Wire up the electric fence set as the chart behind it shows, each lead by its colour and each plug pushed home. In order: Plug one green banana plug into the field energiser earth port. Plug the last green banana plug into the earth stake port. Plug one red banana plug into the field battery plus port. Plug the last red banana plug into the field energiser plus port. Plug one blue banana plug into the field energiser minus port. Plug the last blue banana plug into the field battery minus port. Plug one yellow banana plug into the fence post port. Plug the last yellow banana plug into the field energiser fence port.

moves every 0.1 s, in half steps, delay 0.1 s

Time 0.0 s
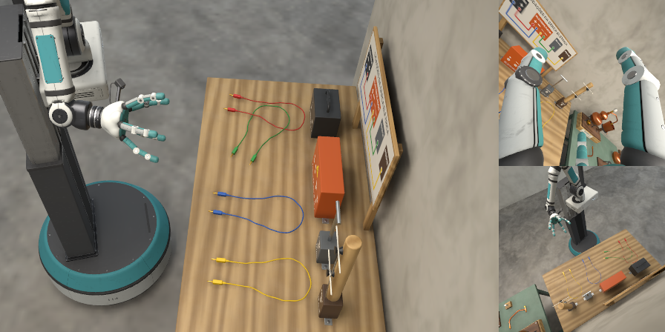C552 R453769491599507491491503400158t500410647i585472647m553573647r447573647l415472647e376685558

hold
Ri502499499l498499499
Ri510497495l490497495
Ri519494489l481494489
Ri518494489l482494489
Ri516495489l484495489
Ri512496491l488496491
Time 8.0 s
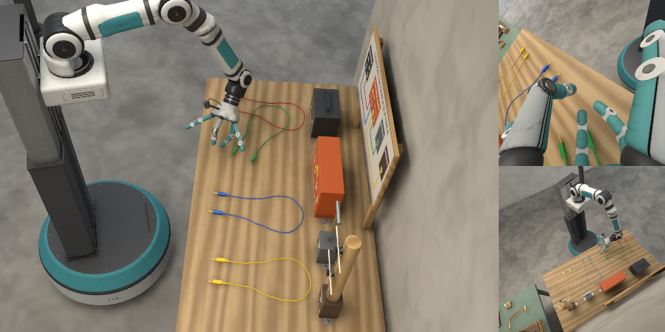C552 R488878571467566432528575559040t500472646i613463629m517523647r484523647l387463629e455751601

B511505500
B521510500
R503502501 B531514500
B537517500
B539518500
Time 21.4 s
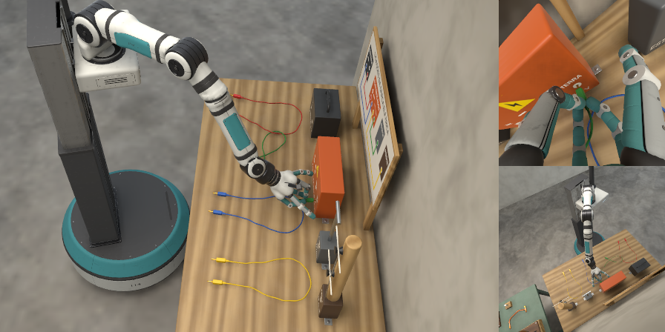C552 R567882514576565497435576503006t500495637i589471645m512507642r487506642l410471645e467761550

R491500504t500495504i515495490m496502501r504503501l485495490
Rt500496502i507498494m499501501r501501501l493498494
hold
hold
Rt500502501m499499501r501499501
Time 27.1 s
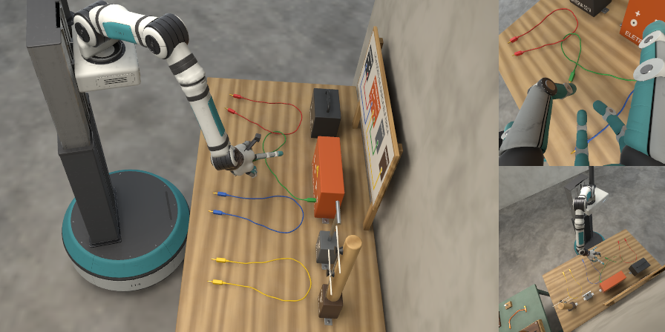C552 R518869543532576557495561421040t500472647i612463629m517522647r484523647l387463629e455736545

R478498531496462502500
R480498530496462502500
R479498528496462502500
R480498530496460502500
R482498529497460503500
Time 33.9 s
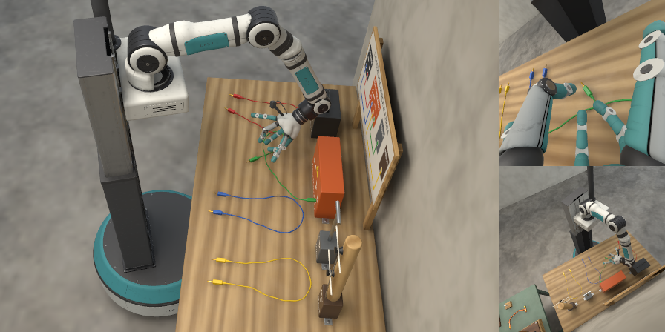C552 R534879573428566477562575520040t500472647i612463629m517522647r484523647l387463629e522753580

R470518486508490477500
R463526485512488471500
R460530482515486468500
R460530482513486469500
R465530484510488472500
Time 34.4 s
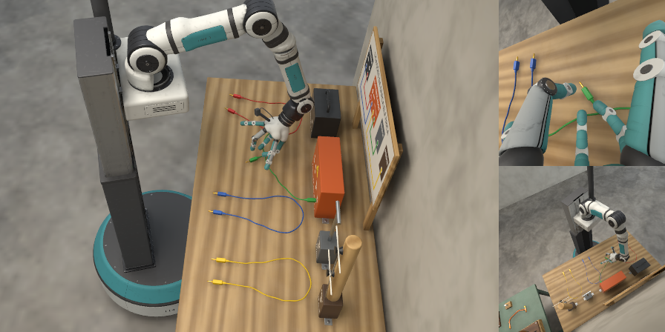C552 R527886569446581478574558533040t500472647i612463629m517522647r484523647l387463629e519742578

R470530486509492479500m499500500r500499500
R479528491504496490500t500501500
R487526495500498496500t500502500m499498500r501498500
R497518497m499498499r501499499
R502510499t500506498i498501502m497495498r504495498l502500502
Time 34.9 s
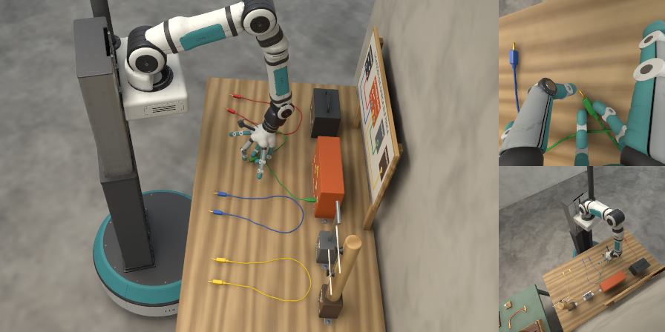C552 R521894566461590480580544541039t500473647i612463629m516522647r484522647l387463629e519740576

Rt500501500i501500500m499501500r500501500l500500501
Rt500504498i499501501m498499499r502498499l501501502
Rt500506497i495502504m496497498r503497498l506502505
Rt500510496i493502506m495494497r505494497l506502505
Rt500508496i494502505m495494497r505494497l508502507
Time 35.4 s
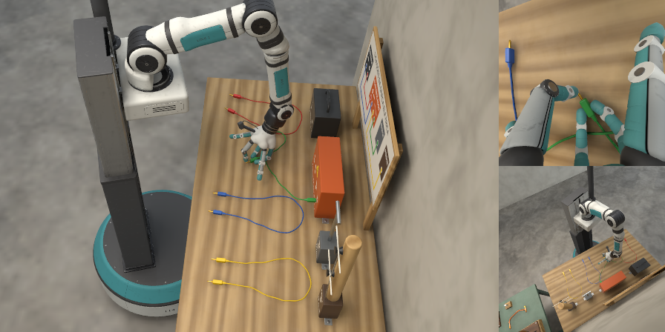C552 R521896566461590480580544541028t500479644i609465633m514518645r486518645l389464631e519741576

Ri496501503m495495497r505495497l504501503
Rt500503499m495496498r506496498l503501502
Ri499500501
Rl503501502
Rt500501500i500500499m494497498r506497498l504501503
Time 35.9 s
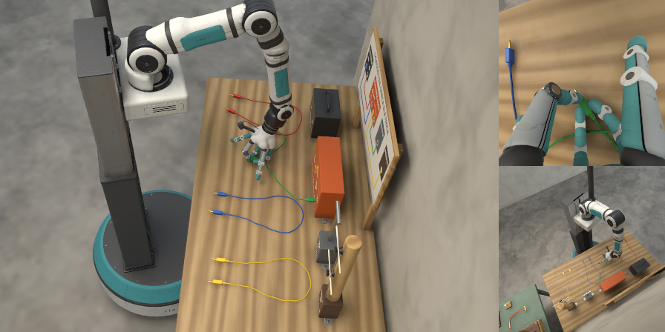C552 R521896566461590479580544541015t500487641i600468640m513512643r488512643l399467639e519741576

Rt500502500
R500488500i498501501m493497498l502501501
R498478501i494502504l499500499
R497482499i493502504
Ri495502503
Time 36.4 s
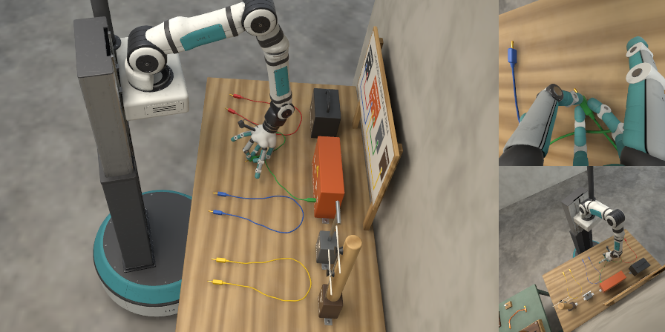C552 R522893567461590479580544541013t500489641i598468641m512510644r488511644l405469643e518739577

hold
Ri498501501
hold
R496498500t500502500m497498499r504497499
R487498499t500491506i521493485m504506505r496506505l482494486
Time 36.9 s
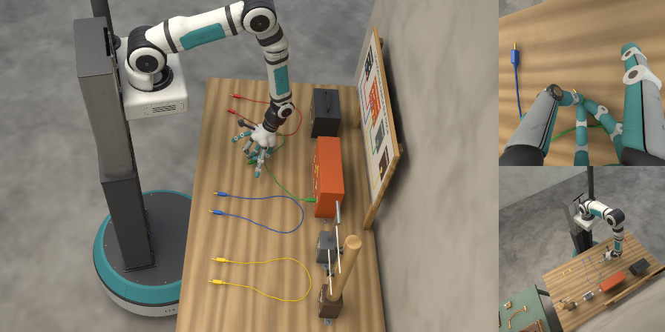C552 R522893566461590479580544541007t500489641i592470644m507509642r492509642l405469643e518738576

R476498499t500494506m502504505r498504505
R460500502t500497504m501502503r499502503
R447500503t500503501m498498501r502498501
R452498500t500505498i501500499m497496498r503497498l498500498
R476498499t500509495i497501503m494492496r505493496l503501502
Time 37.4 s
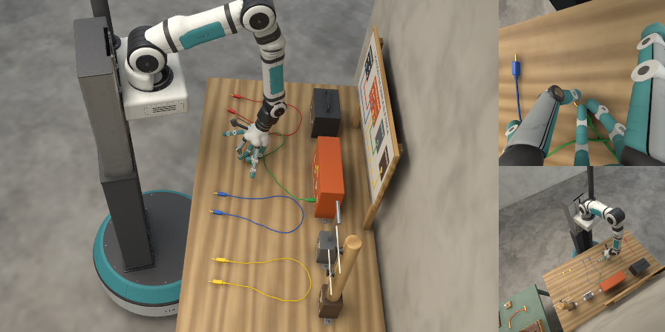C552 R513893567461590479580544541014t500485647i612464630m509512647r491512647l388464630e517737577

Rt500499500i501500499m500501500r499500500l499500499
Rt500502499i499500500m499498499r501498499l500499500
R499500498t500505498i498501502m496496497r504496497l505501504
R497504499t500510495i495501504m494493495r507493495l506502505
R497508499t500507496i495502504r506494496l506502505
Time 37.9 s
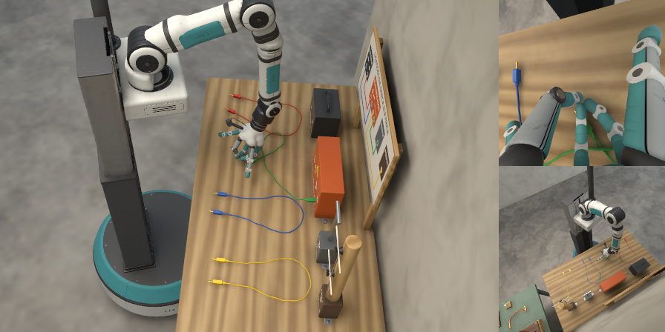C552 R511893567461590479580544541004t500491644i609465633m507507645r493508644l389464631e517736578

R499512498t500493504i505498496m502505503r499504503l495499495
R499510498t500490504m503507503r497507503
Rt500487503i507498494m505509502r495509502l494498495
R497500499t500488502m506510501r494510501
Rt500490501m506509500r493511501
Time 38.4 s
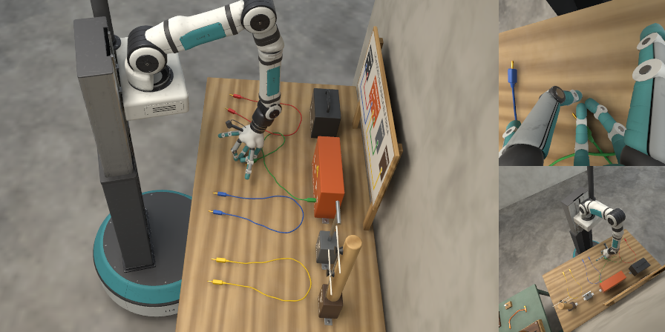C552 R511895567461590479580544541013t500485646i611464630m509512646r492511646l388464630e518738578

Rr495507500
Rr497504501
Rm502503501r498503501
Rm502503501
R500496500t500499499m503504501r498504501
R503480501t500499500r497504502
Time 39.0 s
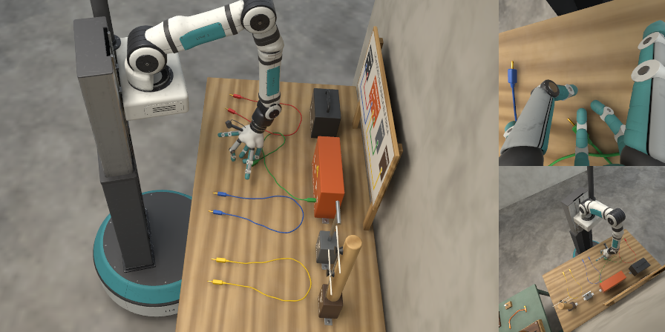C552 R510895567461590479580544541032t500475647i613464629m514519646r486519646l387463629e518738578

R505464502t500498500m502504501r498504501
R508454503m500501500r499501500
R508452503t500498500
R508458503
R505468502
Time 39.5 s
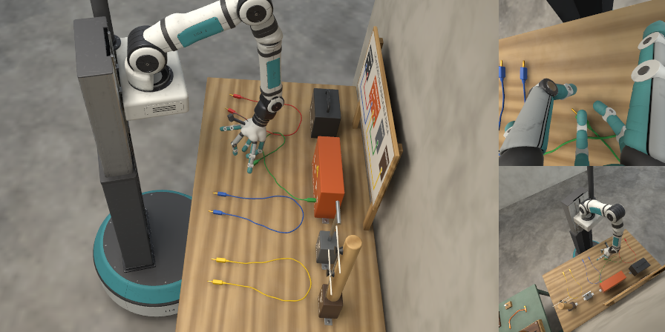C552 R512886568462590480580544541039t500473647i613464629m516523647r484523647l387463629e515730578

R503482501
R499492498
hold
hold
hold
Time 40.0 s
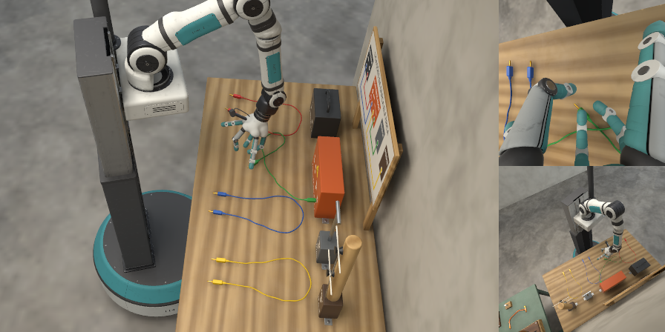C552 R513882568461590479580544541040t500472647i613464629m516523647r484523647l387463629e513727578

R508488499
R521478498
R535466496
R541458494
R539460495
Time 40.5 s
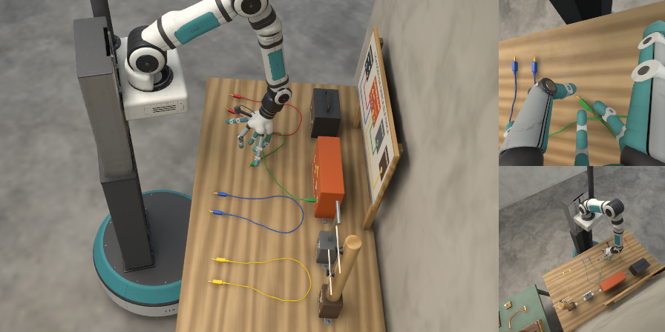C552 R519876568461590480580544541040t500472647i613464629m516523647r484523647l387463629e511724577

R531468496
R518480497
R508490499
hold
hold
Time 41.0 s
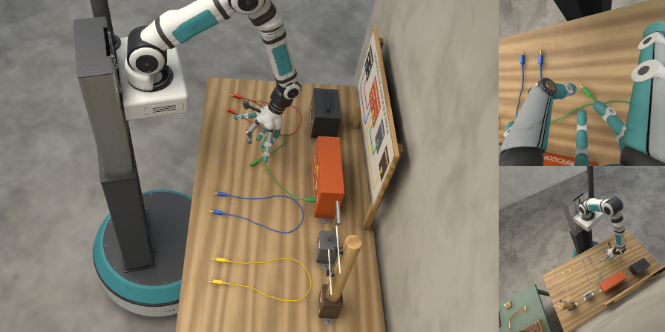C552 R525870568461590480580544541040t500472647i613464629m516523647r484523647l387463629e509721576

hold
R499486498500498500500
R500474500498496501500
R509466507494488502500
R519466514490480508500
R526486520486476514500
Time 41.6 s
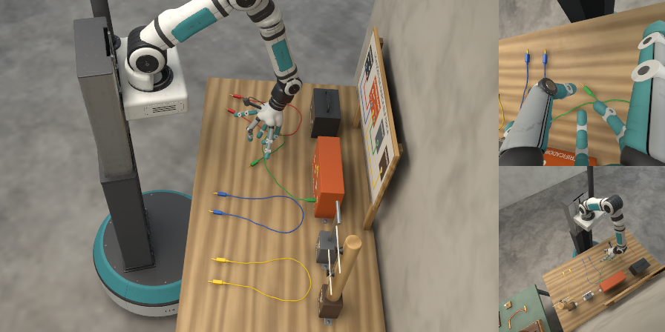C552 R526866568462589476578545544040t500472647i613464629m516523647r484523647l387463629e507718578

R528510521484476520500
R524534516483476522500
R517550510483478522500
R506564500482484520500
R496570491486490519500
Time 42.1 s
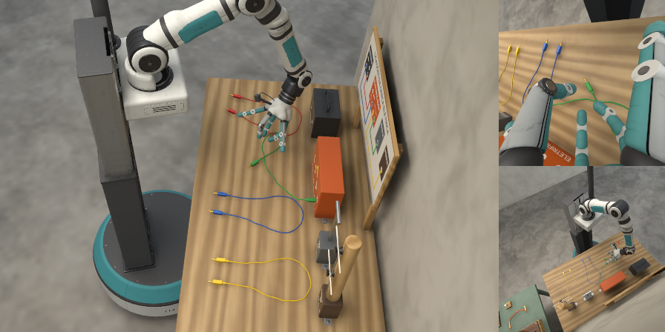C552 R533870572454577455557564551040t500472647i613464629m516523647r484523647l387463629e514733588

R489564485491494515500
R487550484493498509500
R488530488496500506500
R492516492
hold
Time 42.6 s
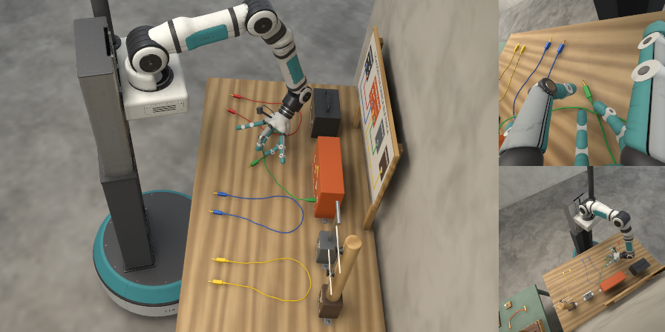C552 R531885569447565446546576547040t500472647i613464629m516523647r484523647l387463629e520752591

hold
R499498498
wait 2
R496502495
R492508490
R486514486
